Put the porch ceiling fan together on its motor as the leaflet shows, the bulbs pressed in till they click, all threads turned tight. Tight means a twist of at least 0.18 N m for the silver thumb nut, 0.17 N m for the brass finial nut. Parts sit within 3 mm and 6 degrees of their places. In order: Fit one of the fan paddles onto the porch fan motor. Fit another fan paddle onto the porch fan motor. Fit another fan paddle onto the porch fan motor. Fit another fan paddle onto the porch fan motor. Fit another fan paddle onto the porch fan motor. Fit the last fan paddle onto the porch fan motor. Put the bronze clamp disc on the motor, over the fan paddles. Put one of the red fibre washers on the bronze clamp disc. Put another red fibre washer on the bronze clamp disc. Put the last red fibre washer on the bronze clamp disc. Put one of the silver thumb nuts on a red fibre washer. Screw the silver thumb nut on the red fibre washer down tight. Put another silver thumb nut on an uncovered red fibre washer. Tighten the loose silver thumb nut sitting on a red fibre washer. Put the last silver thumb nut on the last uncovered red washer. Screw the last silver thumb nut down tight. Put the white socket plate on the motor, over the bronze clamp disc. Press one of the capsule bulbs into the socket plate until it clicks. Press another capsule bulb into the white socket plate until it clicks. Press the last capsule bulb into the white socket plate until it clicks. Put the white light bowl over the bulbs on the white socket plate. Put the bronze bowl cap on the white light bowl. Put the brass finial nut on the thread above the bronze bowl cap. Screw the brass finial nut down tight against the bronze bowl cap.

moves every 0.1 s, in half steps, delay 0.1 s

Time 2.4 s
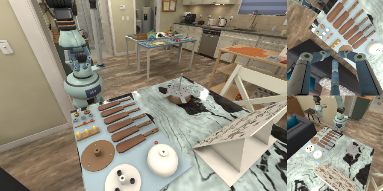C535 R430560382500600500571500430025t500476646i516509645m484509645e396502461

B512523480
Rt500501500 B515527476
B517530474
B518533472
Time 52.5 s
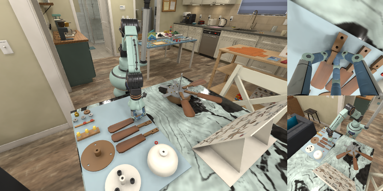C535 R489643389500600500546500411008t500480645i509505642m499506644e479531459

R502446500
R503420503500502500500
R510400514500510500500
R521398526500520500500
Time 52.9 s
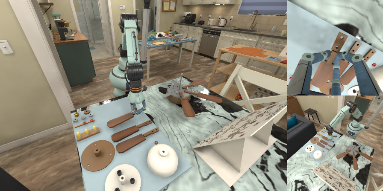C535 R490629390500600500545500411008t500480645i509505642m499506644e479525464

R541412549500536500500
R560434571502552500500
R571448583502562500500
R574456586502566500500
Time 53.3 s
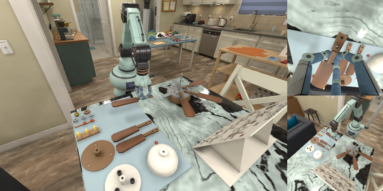C535 R500611402500600499515499401008t500480645i509505642m499506644e481513476

R574460588502566500500
R574460588504566499500
R574460588503566497500
R574460588501568498500
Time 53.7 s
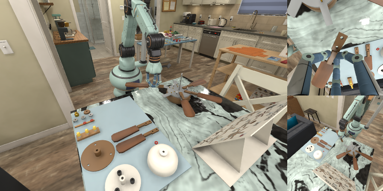C535 R516602421500600500465500406008t500480645i509505642m499506644e484504491

R574460588502568500500
R574460588502566500500
R574460588504566499500
R574460588503566497500
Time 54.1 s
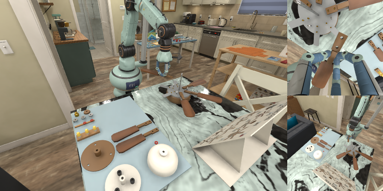C535 R532594440500600499424499435008t500480645i509505642m499506644e485498504

R574464588502566500500
R574474588502566500500
R574498586503564497500
R567528578503560497500
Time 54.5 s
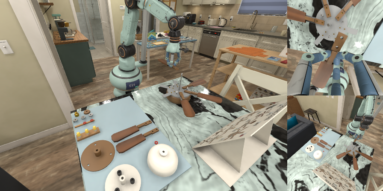C535 R548587460500600499402500480008t500480645i509505642m499506644e485496511

R549568556502544500500
R529598532502526500500
R517606516502516500500
R509600510
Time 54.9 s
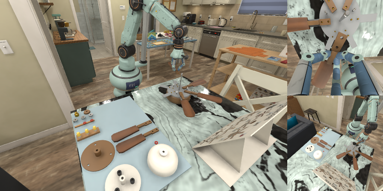C535 R558603470499600500400499509008t500480645i509505642m499506644e492498511

R503580505500502498500
R500556500500502498500
R498530499
hold
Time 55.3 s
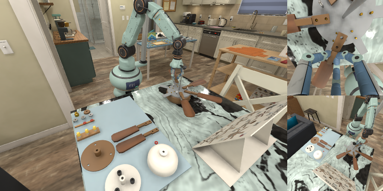C535 R558619471500600500401500511008t500480645i509505642m499506644e500502506

hold
hold
R504508501
R511516501500498500500
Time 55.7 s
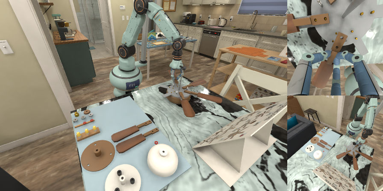C535 R559619471500600500401500511008t500480645i509505642m499506644e500503506

R513520503
R513522503500498500500
R508520500
R502514500
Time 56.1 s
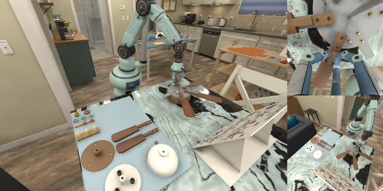C535 R561624472500600500400500510008t500480645i509505642m499506644e504505504

R498512500
R500512500
R500510500
R500508500
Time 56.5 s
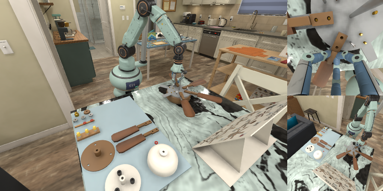C535 R561627472500600500400500510008t500480645i509505642m499506644e505506503

hold
R500502500
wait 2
Rt500515493i486491490m516488487
R500502500500498500500t500499500i499500500m501500500
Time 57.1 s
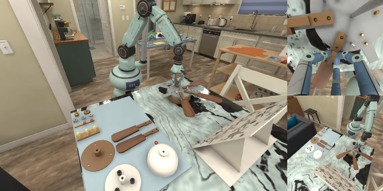C535 R561627472500600500400500510008t500480645i509506642m499506644e506506503

Rt500498500i502501500m498501500
R500500500500498500500t500496500i503502500m497502500
Rt500494500i506503501m489505500
R500498500500498500500t500493500i507504502m481507501
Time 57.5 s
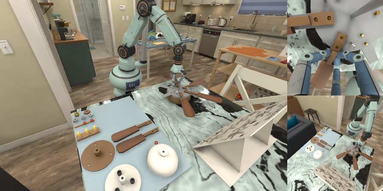C535 R561627472500600500400500508015t500476645i512507643m496508645e506506503

R500496498500496500500t500496501i508504503m482505502
R501496498500496500500t500502501m489502502
R501498498500496500500t500504501i504502502
R500498498m496500501
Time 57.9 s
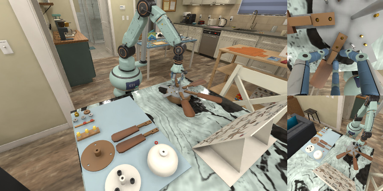C535 R561627471500600500400500506033t500473646i520511646m481513646e505506503

R500496498500498502500
R501494498m497500501
R502492500m499500500
R500486500m501500500
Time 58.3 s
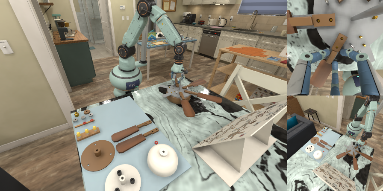C535 R561626471499600500400499504034t500475647i521512647m477513647e505506503

R498478500
R500472500
R500468500
R500466500
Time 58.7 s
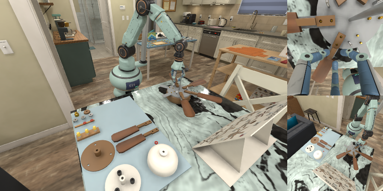C535 R561621471499600500400499504033t500475647i521512647m478513647e503505504

R500468500
R500474500
R500484500
hold
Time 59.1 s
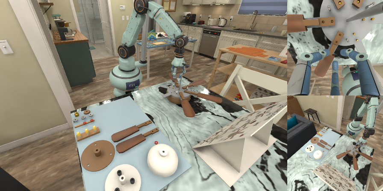C535 R561614471500600500400500504033t500475647i521512647m478513647e500502506

hold
R500482500
R500460500
R497432497500498500500
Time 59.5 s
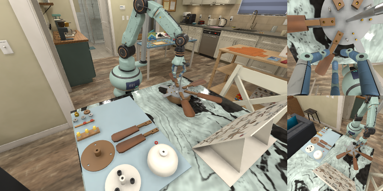C535 R561611471499600500400499504033t500475647i521512647m478513647e499502507

R493410489500494498500
R481406474500484500500
R470412454500470500500
R456442431500456500500
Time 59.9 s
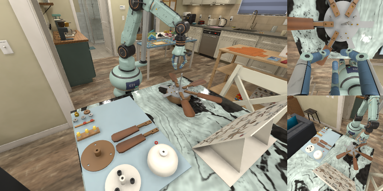C535 R558592467500600500400500495033t500475647i521512647m478513647e492498511

R442472410498444500500
R437500400499440502500
R437518400499440502500
R438530402498440500500
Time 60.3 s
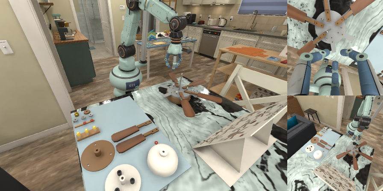C535 R546588447500600500411501455033t500475647i521512647m478513647e488498507

R438538404498440500500i501500500
R438542404498440500500
R439544406498442500500
R439544406497442503500
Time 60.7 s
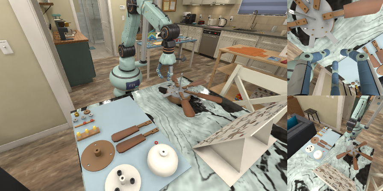C535 R532596426501600501439501421034t500475647i522512647m478513647e489502496

R439544408496440501500
R439544406498440500500
R439544406498442500500
R441546408498442500500
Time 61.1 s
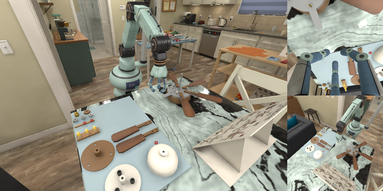C535 R519605406501600501480501402034t500475647i522512647m478513647e488511482

R441544408496442501500
R441544408496442501500
R442546412498444500500
R449556422498450500500
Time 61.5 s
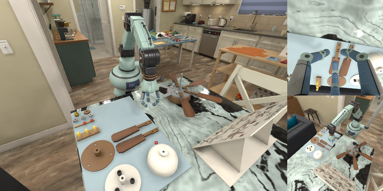C535 R506615385501600501524501403034t500475647i522512647m478513647e485524467

R459564438496462501500
R478562464496478501500
R495552487498492500500
R502528500
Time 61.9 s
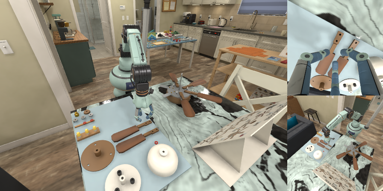C535 R498628374500600500546500411034t500475647i522512647m478513647e482538456

R502508501
hold
hold
R500520498
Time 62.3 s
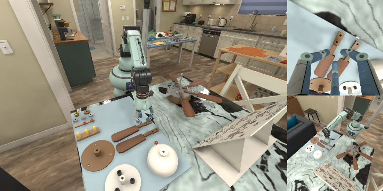C535 R498630374500600500546500411034t500475647i522512647m478513647e482539455

R500542498
R500548498
R500542500
R500534500
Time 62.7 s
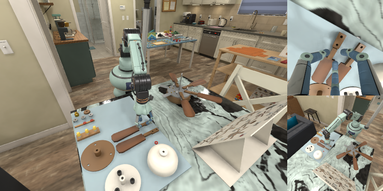C535 R498639374500600500546500411034t500475647i522512647m478513647e483543453

R500524500
hold
R500504500
Rm498500501
hold
Rt500505500i495498500m503498501
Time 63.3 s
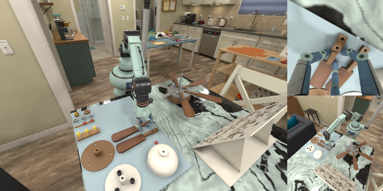C535 R498642374500600500546500411033t500475647i522512647m480512646e483545452

hold
Rt500505500i495498500m504497500
Rt500501500i495497500m505497500
Ri500499500m505497500
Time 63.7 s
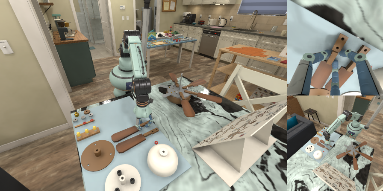C535 R498642374500600500546500411025t500479647i518511647m483510647e483545452

Rm505496499
Rm506496499
R500504502m506496499
hold
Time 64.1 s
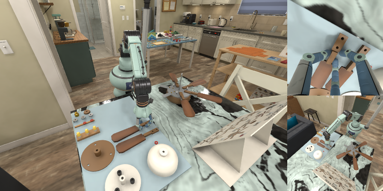C535 R498642374500600500546500411023t500478647i518511647m487508647e483545452

Rm506496499
Rm506496499
Rt500501499m506496499
Rm506495499
Rm506495499
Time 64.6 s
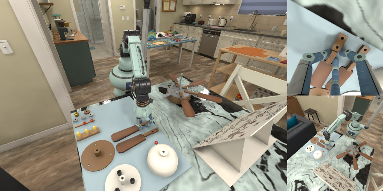C535 R498642374500600499546499411021t500478647i518510647m490507648e483545452

Rt500508497i492495496m508494494
Rt500520491i478487487m521486483
Rt500529484i468481475m531480470
Rt500530482i472483476m529478469
